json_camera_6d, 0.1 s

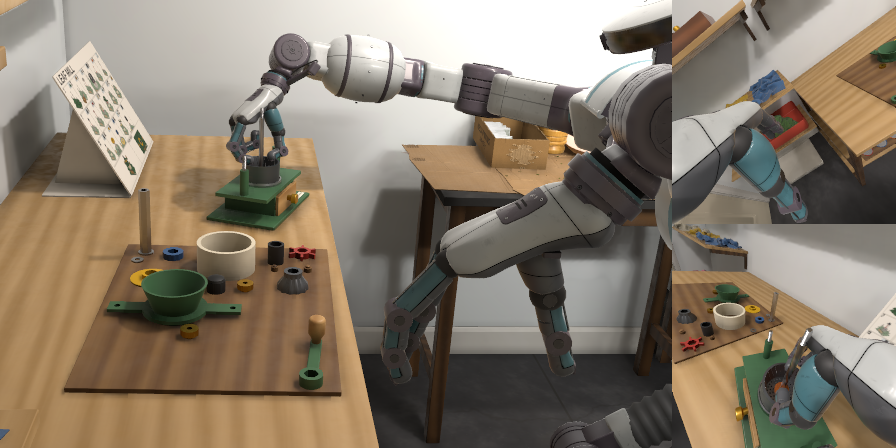R -161 -128 1823, 12 99 12, -83 16 -53, 20, tips 25 30 132, 26 85 134, 9 55 83. L 127 115 747, -5 93 37, 100 3 5, 119, tips 21 13 152, 30 -130 154, 6 -130 154. Base. Camera 665, 5 -93 -37
{"right": {"position": [-0.161, -0.128, 1.823], "rotation": [0.541, 0.037, -0.840, -0.833, 0.164, -0.529], "gripper": 0.020, "thumb": [0.025, 0.030, 0.132], "index": [0.026, 0.085, 0.134], "middle": [0.009, 0.055, 0.083]}, "left": {"position": [0.127, 0.115, 0.747], "rotation": [-0.036, -0.371, 0.928, 0.998, 0.033, 0.052], "gripper": 0.119, "thumb": [0.021, 0.013, 0.152], "index": [0.030, -0.130, 0.154], "middle": [0.006, -0.130, 0.154]}, "base": [0.000, 0.000, 0.000]}

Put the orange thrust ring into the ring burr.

{"right": {"position": [-0.161, -0.126, 1.825], "rotation": [0.541, 0.035, -0.840, -0.833, 0.162, -0.529], "gripper": 0.022, "thumb": [0.023, 0.028, 0.133], "index": [0.025, 0.086, 0.135], "middle": [0.009, 0.054, 0.093]}, "left": {"position": [0.126, 0.114, 0.747], "rotation": [-0.036, -0.370, 0.928, 0.998, 0.033, 0.052], "gripper": 0.119, "thumb": [0.021, 0.013, 0.152], "index": [0.030, -0.130, 0.154], "middle": [0.006, -0.130, 0.154]}, "base": [0.000, 0.000, 0.000]}
